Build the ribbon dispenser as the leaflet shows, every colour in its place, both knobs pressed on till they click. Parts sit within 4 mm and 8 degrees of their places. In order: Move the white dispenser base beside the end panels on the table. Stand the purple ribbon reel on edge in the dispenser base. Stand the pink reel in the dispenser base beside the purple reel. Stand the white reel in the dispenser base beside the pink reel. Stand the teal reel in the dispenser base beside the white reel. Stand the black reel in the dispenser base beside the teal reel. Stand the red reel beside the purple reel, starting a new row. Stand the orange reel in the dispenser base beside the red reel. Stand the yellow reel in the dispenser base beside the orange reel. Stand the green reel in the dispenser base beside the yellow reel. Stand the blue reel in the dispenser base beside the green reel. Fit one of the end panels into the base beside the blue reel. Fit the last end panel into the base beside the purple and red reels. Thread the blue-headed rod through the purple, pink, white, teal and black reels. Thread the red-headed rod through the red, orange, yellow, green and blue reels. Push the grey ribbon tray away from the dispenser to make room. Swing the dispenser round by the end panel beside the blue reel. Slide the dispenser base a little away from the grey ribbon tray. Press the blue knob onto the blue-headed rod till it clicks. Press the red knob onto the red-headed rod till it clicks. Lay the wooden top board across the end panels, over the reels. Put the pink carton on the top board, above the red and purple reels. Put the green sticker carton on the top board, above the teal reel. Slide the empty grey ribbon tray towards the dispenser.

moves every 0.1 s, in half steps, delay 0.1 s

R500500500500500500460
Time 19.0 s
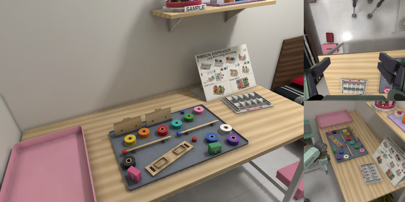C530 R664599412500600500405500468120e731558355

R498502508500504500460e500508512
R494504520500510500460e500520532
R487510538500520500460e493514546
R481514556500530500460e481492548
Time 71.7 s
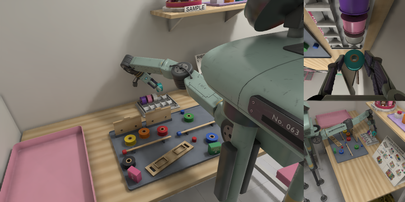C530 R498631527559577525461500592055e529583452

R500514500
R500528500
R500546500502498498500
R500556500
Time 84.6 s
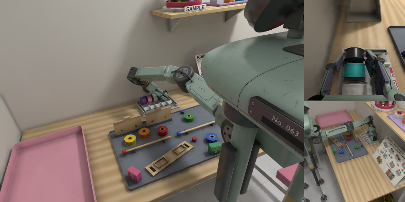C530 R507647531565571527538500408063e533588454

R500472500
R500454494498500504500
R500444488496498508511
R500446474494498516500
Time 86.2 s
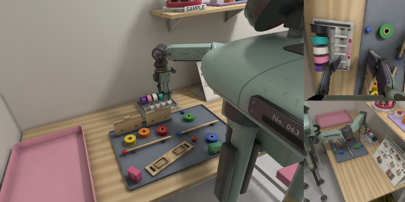C530 R508628492500600501548501412074e587565453

R499490432478494536500
R501490432480494536500
R501492432480496536500
R501492432478496536500
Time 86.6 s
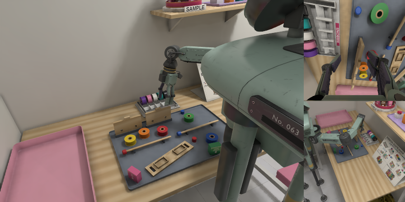C530 R508626478476596487551501414074e603572450

R499492432478494536500
R499494432478494536500
R501502434478496534500e550586477
R501524440480496530500e546594475
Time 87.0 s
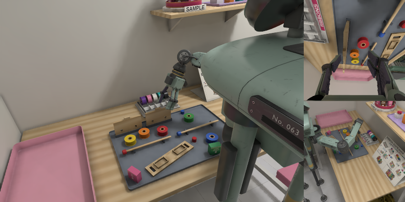C530 R508624463454584471554501416074e617584445

R501546450482496526500e534590474
R498564464488496518500
R496576476492498512500
R496564488
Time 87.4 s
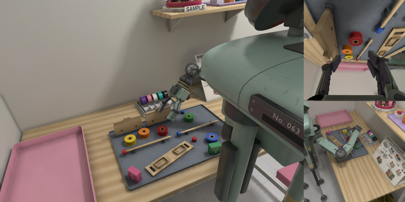C530 R508635454442572462556500417074e624602440

R498538496
R498516498
hold
hold
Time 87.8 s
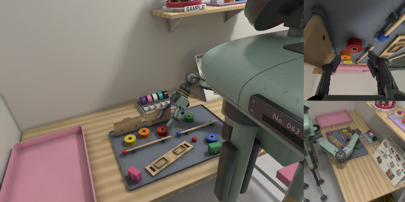C530 R508642453441571461556500417074e625608438

R498508498
R496516496
R492528494
R490534494
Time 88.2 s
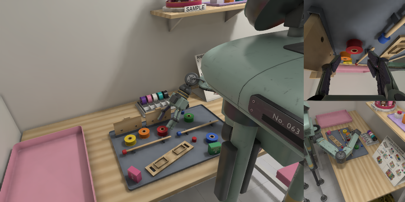C530 R507644452441571461556500417074e625609438

R490536494
R492534494
R494524496
R496514498
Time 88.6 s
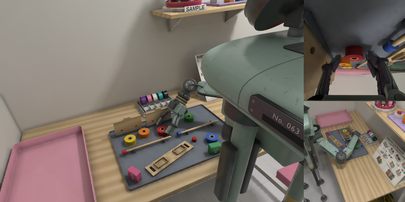C530 R505652451441571461556500417074e624612439

hold
hold
R500500500500500500470
hold
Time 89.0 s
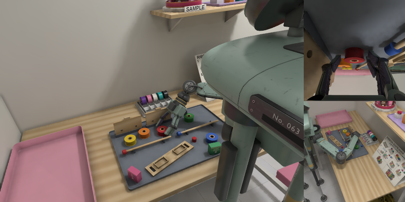C530 R505653450441571461556500417074e624612439

hold
hold
hold
hold
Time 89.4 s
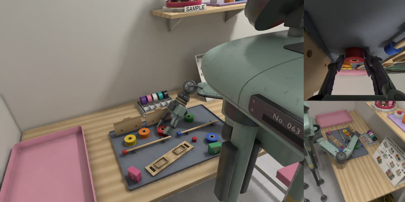C530 R505653450441571461556500417055e624612439

hold
hold
hold
hold
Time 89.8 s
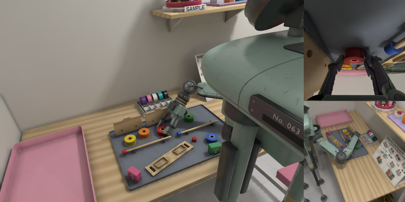C530 R505653450441571461556500417054e624612439

R500490500e498500502
R500476500e500496502
R498452500
R498430504502500496500
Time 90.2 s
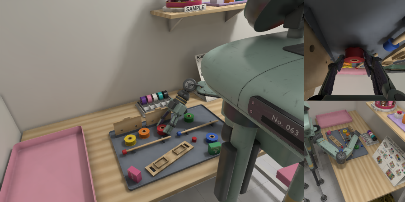C530 R505649450441571461556500417054e624612439

R494414512506500490500
R490410520510502484500
R484414530514504478500
R480428536516504472500
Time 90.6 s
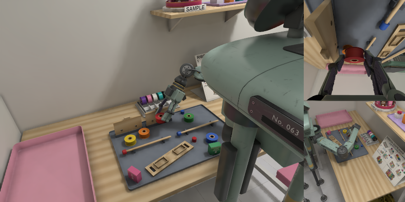C530 R503631454448578466555500416054e621598443

R477448540518504470500e436406529
R477462542520504468500e428414525
R479478542520504468500
R479484542520506466500
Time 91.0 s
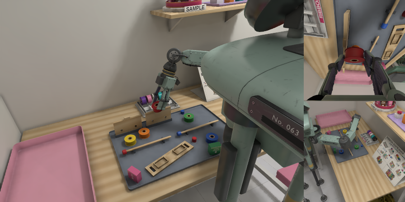C530 R499621462466591479552500415054e608578449

R479492540520506466500
R479492540520504466500e418460515
R477496542520504466500e414482519
R479502542518504466500
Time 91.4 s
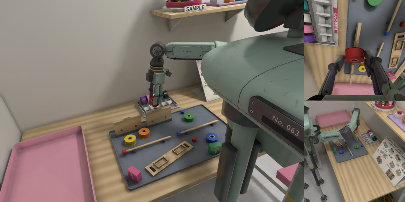C530 R494619470489599493549499413054e591565452

R479508542518504466500
R479512540520504466500
R479514540520506466500
R479516540518506466500
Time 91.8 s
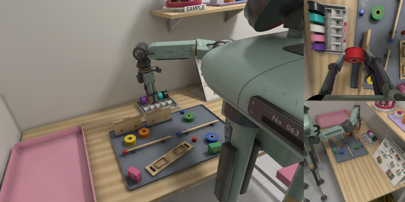C530 R490620479513599506546500411054e572560453

R479516542518504464500
R479518542518504464500
R479518540516504466500
R479520540516504466500
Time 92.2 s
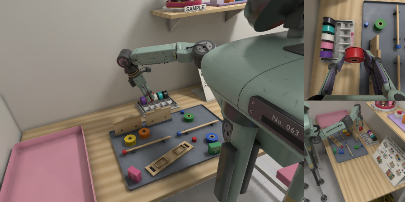C530 R485623488538591517542500409054e551561452

R479520540516502464500
R479520538516502466500
R484524532514502470500
R488530524510502478500
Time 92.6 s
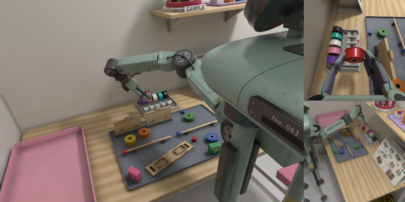C530 R480627496561575526539500408054e526570447

R494530514506500486500
R498524508
R500514502
hold
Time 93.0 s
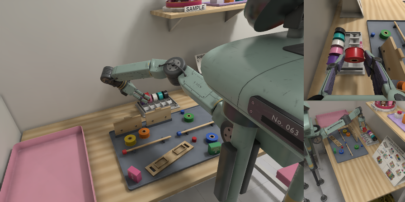C530 R479632498565571528539500408054e521574446

hold
hold
R502512500
R502526500
R502542500
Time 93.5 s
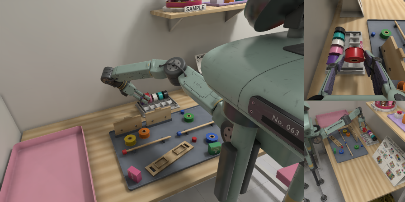C530 R479633498565571528539500408054e522575446

R500552500
R500552500
R500544500
R500530498
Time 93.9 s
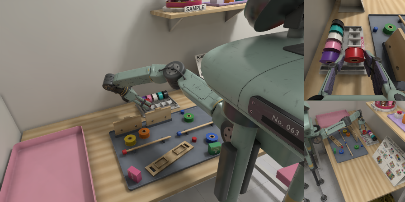C530 R480643498565571528539500408054e521580447

R500520498500500502510
R500510500500500502509
hold
hold
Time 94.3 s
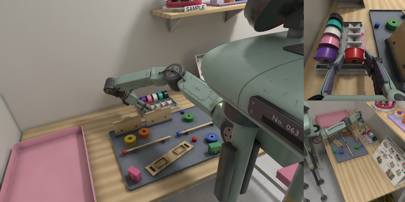C530 R480647498565571528539500408060e521582448

hold
hold
R500486500
R500470498
R498446492500498500500
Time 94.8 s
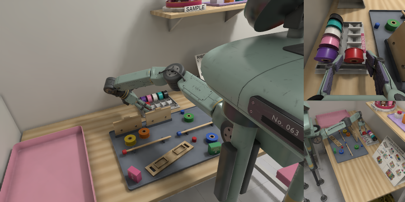C530 R480646498565571528539500408064e521582448

R498434480500492498511
R497430454500484498500e526432494
R497438430502476496500
R495448410502468496500
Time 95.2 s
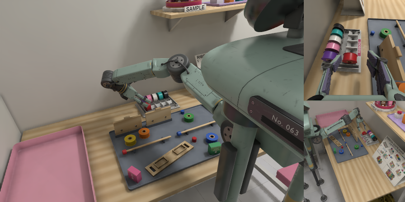C530 R479632491562571533547500412074e525572447

R495460400502466496500
R493474390502462496500
R493488390502464494500
R492500388502462494500
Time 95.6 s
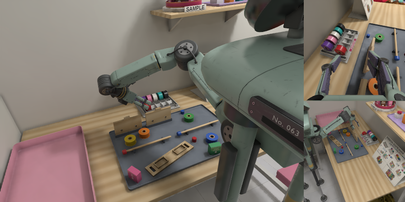C530 R478625470553568551569501427075e532558444

R491510390502462496500
R493526398502466496500
R493542412502472498500
R495564436500478498500
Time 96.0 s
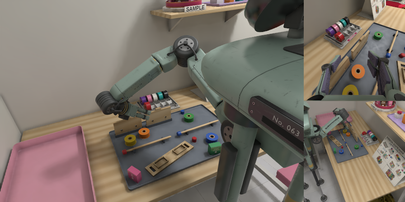C530 R477628448539565565585501448074e530552441

R499574462500486498500
R500560486
R502542496
R502518502
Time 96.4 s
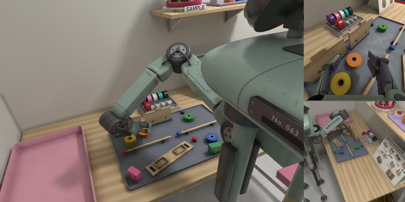C530 R477641441534564569590500456075e524558440

hold
R500500500
hold
hold
R500506502
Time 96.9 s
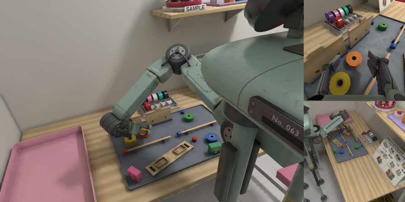C530 R477643441534564569590500456075e523560441

R502514506
R504524510498498500500
R506530512
R506532512
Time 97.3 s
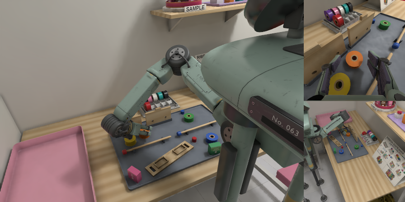C530 R477646443534565569590500456074e523561442

R506528510
R502520508
R502514504
R502508502
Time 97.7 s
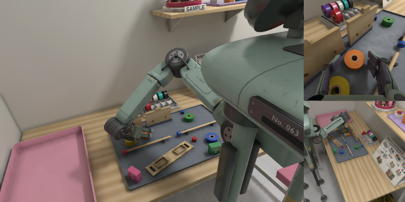C530 R478651445534565569590500456075e523564443

hold
hold
R498500500500500500470
hold
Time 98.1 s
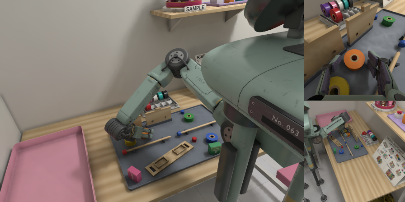C530 R479652445534565568590500456074e523565444

R500500500
hold
hold
hold
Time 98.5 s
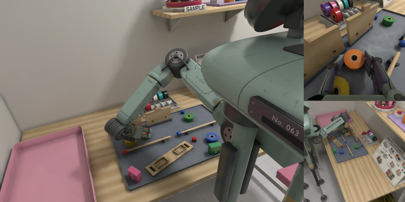C530 R479652445534565568590500456056e523565444

hold
hold
hold
hold
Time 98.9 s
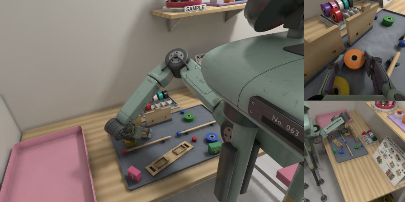C530 R479652445534565568590500456055e523565444

R500488500
R500472500
R500448500
R500426500
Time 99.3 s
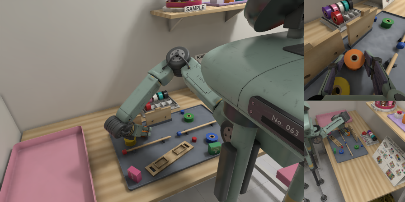C530 R479648445534565568590500456055e524563443

R502412506496504502500
R506406514492506506500e554458503
R510418526484510510500e572482521
R513432538476512514500e580492525
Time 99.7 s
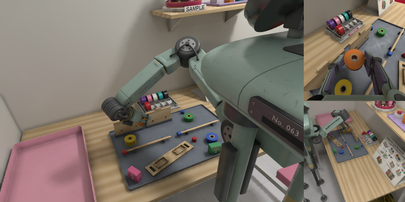C530 R479630447533569565589501454055e532554442

R515456546472516516500
R515474548472516518500
R513488548472516520500
R513494548470516522500
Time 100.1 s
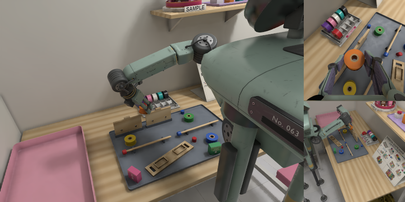C530 R482621456530584545583500444055e548553448

R515496548470516522500
R515498548472516524500
R515500548474518524500
R515502550474518524500
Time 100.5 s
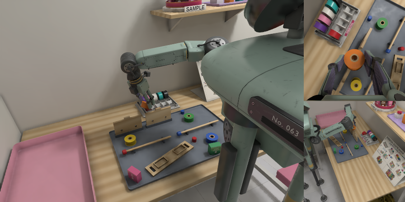C530 R485620466519596523576500435055e562558452

R513504548476516526500
R513506548476516528500
R513508546476516528500
R513510548476516528500
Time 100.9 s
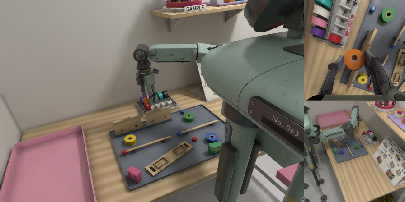C530 R488621476503600503567500426055e573566455

R513510548478516528500
R513510548480516530500
R513510550480516530500
R513510550480516530500
